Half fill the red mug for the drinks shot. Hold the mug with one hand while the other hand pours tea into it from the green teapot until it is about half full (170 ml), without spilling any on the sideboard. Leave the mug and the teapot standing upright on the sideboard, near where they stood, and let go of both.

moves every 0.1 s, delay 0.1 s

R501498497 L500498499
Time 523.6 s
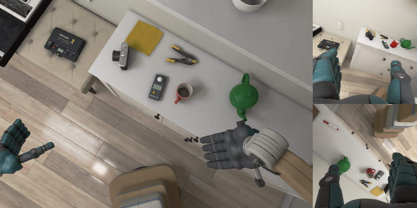C583 R566718238500600500403500478156t500404681i543593684m514593684r486593684l457593684e620658175 L366771250555545570583464458156t500597680i543407683m514407683r486407683l457407683e360732126

R502500497 L500500499
R502505497e500514502 L500506499e501508504
R501512497e500522502 L500513498e501515504
R501519497e500530503 L500519498e501520504
R501523497e500534503 L500523499e502522505
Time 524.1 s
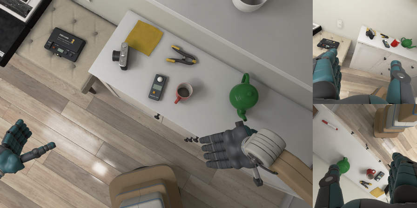C583 R566724238500600500403500478156t500404681i543593684m514593684r486593684l457593684e620664175 L366777250555545570583464458156t500597680i543407683m514407683r486407683l457407683e361737126

R501523497e500533503 L500523499e502522505
R501519497e500529503 L500519499e501520504
R501517497e499527503 L499518499e500519504
R501517497e500527503 L499518498e500520504
R501519497e500528503 L500519498e501521503
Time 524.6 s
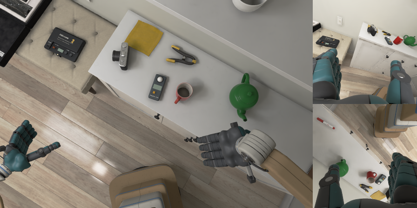C583 R566736238500600500403500478156t500404681i543593684m514593684r486593684l457593684e620676175 L366789250555545570583464458156t500597680i543407683m514407683r486407683l457407683e361749127

R501518497e500527502 L500518499e500521503
R502519497e500527502 L500520499e501522504
R502519497e500526502 L500519499e501521504
R501518497e500525502 L500518499e500520504
R501515497e499520502 L500515499e499519503
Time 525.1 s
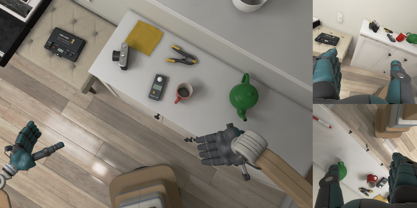C583 R566748238500600500403500478156t500404681i543593684m514593684r486593684l457593684e620686175 L366801250555545570583464458156t500597680i543407683m514407683r486407683l457407683e361761127

R501510497e499513501 L500510499e498517502
L500504499
hold
hold
L500499499
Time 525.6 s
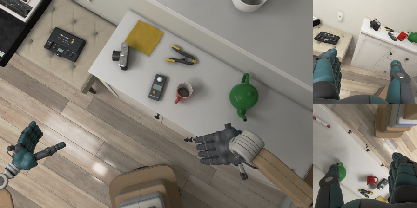C583 R566750238500600500403501478156t500404681i543593684m514593684r486593684l457593684e620687175 L366804250555545570583464458156t500597680i543407683m514407683r486407683l457407683e360765126

hold
Rt500502500i500498500m500498500r500498500l500498500
R501501499500501502500t500507500i500493500m500493500r500493500l500493500
R501504501500502504500t500511500i500488500m500488500r500488500l500488500
R502508505500503508500t500511500i500489500m500489500r500489500l500489500
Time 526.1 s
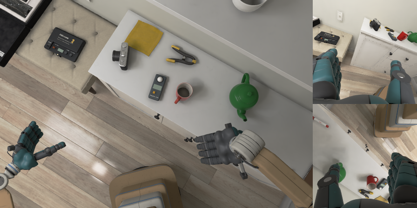C583 R566752239497600500402497479151t500410681i543586684m514586684r486586684l457586684e620687174 L366804250555545570583464458156t500597680i543407683m514407683r486407683l457407683e360765126

R502513509500504512500t500510499i500489500m500489500r500489500l500489500
R502516513501506515500t500509499i500489500m500489500r500489500l500489500 L500499498
R502517516502507516500t500509499i500489499m500489499r500489499l500489499
R502516517504508516500t500510499i500490499m500490499r500490499l500490499
R501516516505508517500t500511500i500489500m500489500r500489500l500489500
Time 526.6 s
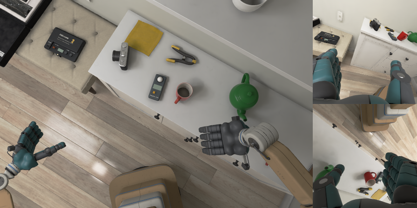C583 R566762248471596504405471490119t500424681i543569683m514569683r486569683l457569683e621686170 L366804250555545570583464458156t500597680i543407683m514407683r486407683l457407683e360765126

R501513515506509516500t500511500i500495500m500495500r500495500l500495500
R500511515507509515500t500504500i500495500m500495500r500495500l500495500
R499509514508509515500t500504500
R499507513509510514500t500500499i500499500m500499500r500499500l500499500
R498504513509511513500t500505500i500498500m500498500r500498500l500498500
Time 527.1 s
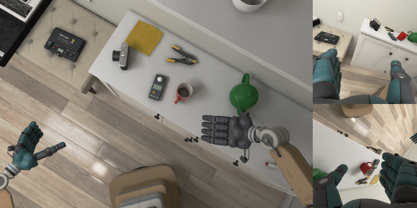C583 R566769257446581523416445499104t500432680i543562683m514562683r486562683l457562683e623688166 L366804250555545570583464458156t500597680i543407683m514407683r486407683l457407683e360765126

R497502512509511513500t500501500i500499500m500499500r500499500l500499500
R497500511509511513500t500503500i500498500m500498500r500498500l500498500
R497498510509512512500i500499500m500499500r500499500l500499500
R496497509508513511500i500500501m500500501r500500501l500500501
R496496508507514511500i500501500m500501500r500501500l500501500
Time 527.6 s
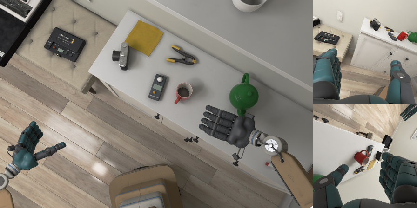C583 R564770266438562548432427506100t500435680i543561684m514561684r486561684l457561684e624693161 L366804250555545570583464458156t500597680i543407683m514407683r486407683l457407683e360765126

R496494507506514510500
R496494506505515510500
R496494504504515510500
R497494503503516510500
R498495502501516509500
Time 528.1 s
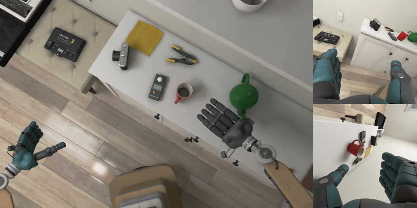C583 R563768271445545570451414517101t500435680i543562683m514562683r486562683l457562683e625699156 L366804250555545570583464458156t500597680i543407683m514407683r486407683l457407683e360765126

R497496501499516509500
R496497500497515508500
R496499499495515508500
R495501499494515508500
R494502498492514507500
